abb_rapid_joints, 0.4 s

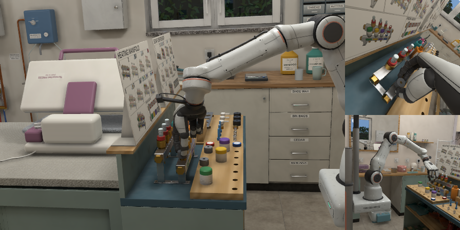R joints -16 19 93 -62 81 82, 662 37 968, 5 4 -100, 29 -96 -2, 33, tips 21 39 176, 34 93 178, 9 94 178, -14 57 93, -31 56 84. Torso joints 441. Base. Camera 450 1349 1435, 17 -95 -25, -98 -17 -5
MoveAbsJ [-15.6,19.3,93.3,-61.8,80.7,82.1], vmax, fine, tool0;
g_MoveTo 33.0;
Set_thumb [21.4,39.3,176.1];
Set_index [34.1,93.1,177.5];
Set_middle [8.8,94.2,178.2];
Set_ring [-13.9,56.8,93.2];
Set_little [-30.7,55.9,84.3];
Set_torso [441.5];
Set_base [0.0,0.0,0.0];

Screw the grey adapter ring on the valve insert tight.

MoveAbsJ [-15.6,19.9,92.5,-62.0,82.1,83.0], vmax, fine, tool0;
g_MoveTo 24.7;
Set_thumb [21.4,43.3,176.7];
Set_index [33.6,89.2,178.2];
Set_middle [8.8,89.6,178.1];
Set_ring [-13.9,56.8,94.2];
Set_little [-30.5,56.2,83.8];
Set_base [-0.1,0.0,0.0];
